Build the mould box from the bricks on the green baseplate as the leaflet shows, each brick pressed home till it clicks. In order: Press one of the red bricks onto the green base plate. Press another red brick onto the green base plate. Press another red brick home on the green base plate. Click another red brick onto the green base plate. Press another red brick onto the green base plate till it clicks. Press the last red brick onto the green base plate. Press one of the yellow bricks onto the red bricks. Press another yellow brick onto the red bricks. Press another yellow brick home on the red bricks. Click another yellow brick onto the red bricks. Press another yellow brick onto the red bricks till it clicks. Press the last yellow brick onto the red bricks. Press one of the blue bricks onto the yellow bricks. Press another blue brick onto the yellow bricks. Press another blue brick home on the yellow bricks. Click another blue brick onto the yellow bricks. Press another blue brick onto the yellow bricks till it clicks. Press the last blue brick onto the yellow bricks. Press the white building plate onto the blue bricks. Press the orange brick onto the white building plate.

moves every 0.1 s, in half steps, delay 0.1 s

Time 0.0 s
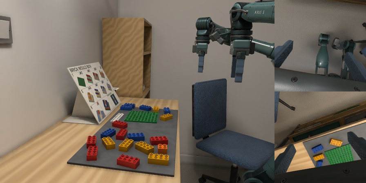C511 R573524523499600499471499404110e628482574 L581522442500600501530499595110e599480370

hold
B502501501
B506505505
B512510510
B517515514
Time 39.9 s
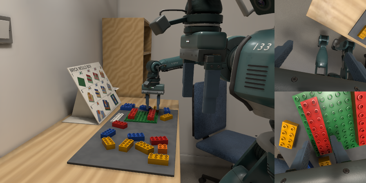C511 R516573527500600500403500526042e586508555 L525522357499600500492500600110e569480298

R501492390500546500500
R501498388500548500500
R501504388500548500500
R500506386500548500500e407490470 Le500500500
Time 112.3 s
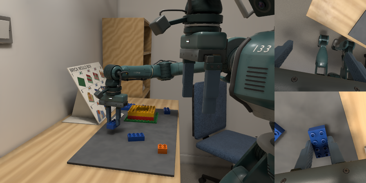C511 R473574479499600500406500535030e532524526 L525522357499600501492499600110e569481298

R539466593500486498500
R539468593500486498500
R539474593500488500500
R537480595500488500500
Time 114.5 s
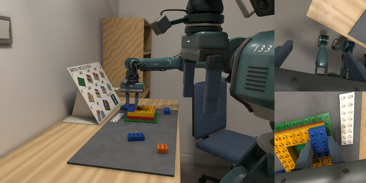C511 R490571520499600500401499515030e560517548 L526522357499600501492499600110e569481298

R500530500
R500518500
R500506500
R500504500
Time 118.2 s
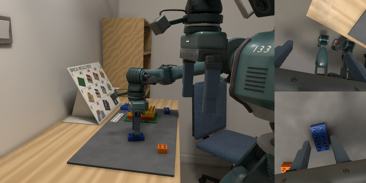C511 R495577456500600500484500599042e531530522 L525522357499600500492499600110e569481298

R502522500
R500522500
R500516500
R500510500500500500460
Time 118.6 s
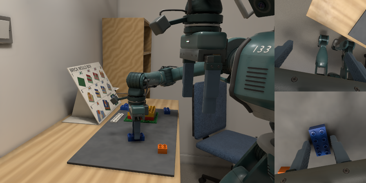C511 R496582456500600500485500599042e532532522 L525522357499600500492499600110e569481298

R500506500500500500460
R500502500500500500460
R500500500500500500467
hold
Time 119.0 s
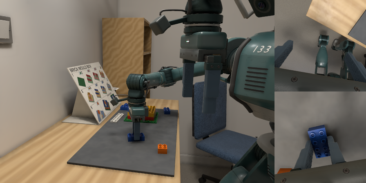C511 R496583456500600500485500599030e532533522 L525522357499600500492499600110e569481298

hold
R500498502
R504490510500492500500
R506480523500482500500
R515470550500468500500
R523462575500454498500
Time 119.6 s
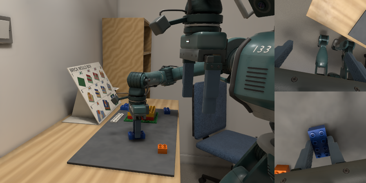C511 R496581459500600500478500598030e533531524 L525522357499600501492499600110e569481298

R528458591500444498500
R529460598500440500500
R530466602500440500500
R530468602500438498500
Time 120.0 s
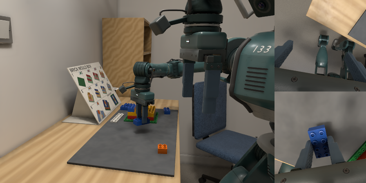C511 R502572478499600500441500581030e546523539 L525522357499600501492499600110e569481298

R532474602500438498500
R532480604500438498500
R532490600500442498500
R528500591500446500500
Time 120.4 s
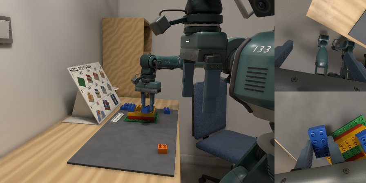C511 R509566501500600500411500546030e566515550 L525522357499600501492499600110e569481298

R519510564500460500500
R510514537500476500500
R505510515502490500500
hold
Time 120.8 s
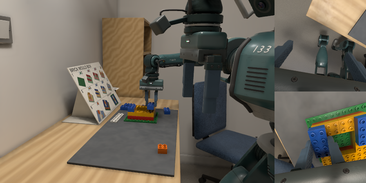C511 R513567516500600499401500517030e578509554 L525522357499600501492499600110e569481298

R500500500500500500500
hold
hold
R498508500
R498516502500500502500
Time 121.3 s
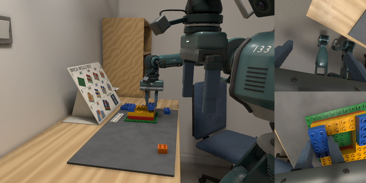C511 R514568516500600500401500515030e579509554 L525522357499600500492499600110e569481298

R500516502
R500512500
R500514498
R500518500
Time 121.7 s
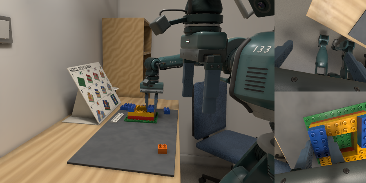C511 R513571517499600500401499515030e579509554 L526522357499600500492499600110e569481298

R500522500
R500526500
R500530500
R500526500
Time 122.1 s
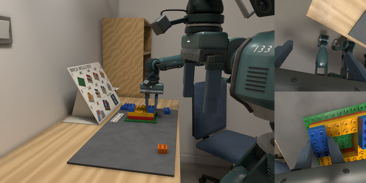C511 R513572517498600500401498515030e579509554 L526522357499600501492499600110e569481298

R500516500
R500506500
R500504500
hold
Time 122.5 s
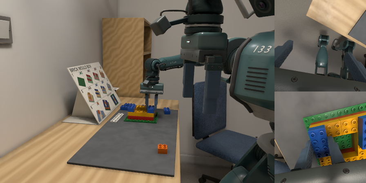C511 R513572517498600500401498515030e579509554 L526522357499600501492499600110e569481298

hold
hold
R500500500500500500500
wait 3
R500500500500500500512
hold
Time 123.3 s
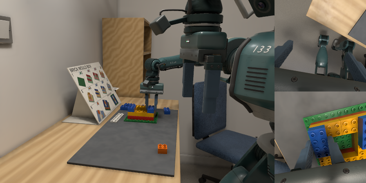C511 R513572517498600500401498515030e579509554 L525522357499600500492499600110e569481298

hold
hold
R500496500
R500484500500500498500
